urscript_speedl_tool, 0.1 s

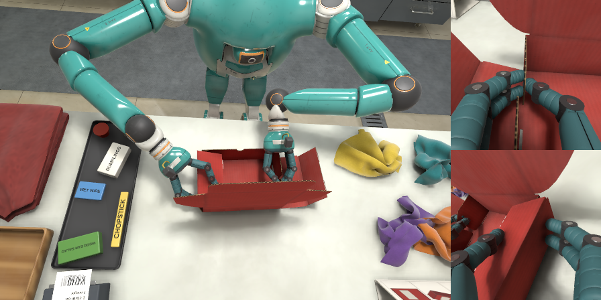R -12 681 202, 69 49 -52, -72 46 -52, 53, tips 0 -37 146, 12 33 147, -12 33 147. L 207 691 237, 6 47 -88, -100 -1 -7, 0, tips 0 5 145, 12 -8 146, -12 -8 146. Base. Camera 742, 6 90 43, 100 -7 0

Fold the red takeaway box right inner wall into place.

speedl(in_tool([0.000, 0.000, 0.000, 0.00, 0.00, 0.00]), a=5) # right
rq_move(155) # right
set_thumb([0.000, 0.000, 0.000]) # right
set_index([0.000, 0.000, 0.000]) # right
set_middle([0.000, -0.010, 0.000]) # right
speedl(in_tool([0.000, 0.000, 0.000, 0.00, 0.00, 0.00]), a=5) # left
rq_move(255) # left
set_thumb([0.000, 0.000, 0.000]) # left
set_index([0.000, 0.000, 0.000]) # left
set_middle([0.000, 0.000, 0.000]) # left
set_base([0.000, 0.000, 0.00])
